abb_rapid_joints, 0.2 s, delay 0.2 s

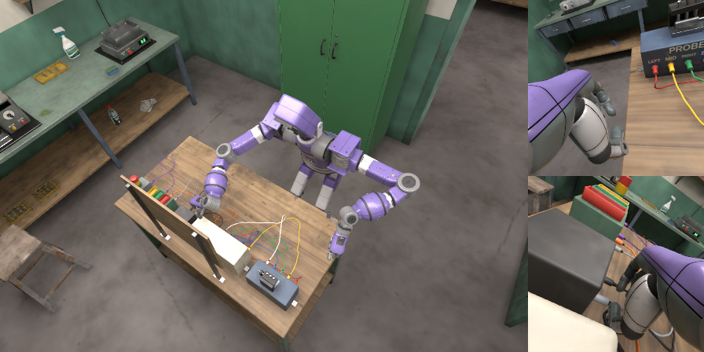R joints 94 36 -76 67 31 -105 121, 602 -374 876, 7 -17 -98, -5 -98 16, 9, tips 18 30 106, 18 64 108, 6 43 74, -10 40 66. L joints 113 97 -99 133 49 -54 79, 423 350 943, 10 -22 -97, -91 -42 0, 9, tips 17 -30 107, 18 -64 108, 6 -44 74, -10 -41 66. Torso joints 424. Base. Camera 1024 564 2427, -43 -40 -81, -60 80 -8
T_ROB_R: MoveAbsJ [93.9,36.4,-75.7,67.4,31.2,-105.0,120.8], vmax, fine, tool0;
T_ROB_R: g_MoveTo 9.1;
T_ROB_R: Set_thumb [17.6,29.7,106.5];
T_ROB_R: Set_index [17.5,64.5,107.7];
T_ROB_R: Set_middle [6.1,43.1,74.4];
T_ROB_R: Set_ring [-9.9,40.4,65.7];
T_ROB_L: MoveAbsJ [112.8,97.1,-99.4,132.5,48.9,-53.9,79.1], vmax, fine, tool0;
T_ROB_L: g_MoveTo 9.0;
T_ROB_L: Set_thumb [17.3,-29.9,106.6];
T_ROB_L: Set_index [17.8,-64.2,107.6];
T_ROB_L: Set_middle [6.1,-43.7,74.1];
T_ROB_L: Set_ring [-9.7,-40.5,66.0];
Set_torso [423.7];
Set_base [0.0,0.0,0.0];

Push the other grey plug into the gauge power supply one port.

T_ROB_R: MoveAbsJ [94.5,49.4,-75.9,95.4,37.7,-115.4,127.5], vmax, fine, tool0;
T_ROB_R: g_MoveTo 8.4;
T_ROB_R: Set_thumb [17.8,30.3,106.0];
T_ROB_R: Set_index [17.3,64.1,107.5];
T_ROB_R: Set_middle [6.0,43.3,74.7];
T_ROB_R: Set_ring [-10.0,40.0,65.2];
T_ROB_L: MoveAbsJ [112.8,97.2,-99.3,132.5,49.0,-53.9,79.0], vmax, fine, tool0;
T_ROB_L: g_MoveTo 8.9;
T_ROB_L: Set_thumb [17.4,-29.5,106.4];
T_ROB_L: Set_index [17.3,-64.5,107.5];
T_ROB_L: Set_middle [6.0,-43.9,74.3];
T_ROB_L: Set_ring [-9.8,-40.5,66.1];
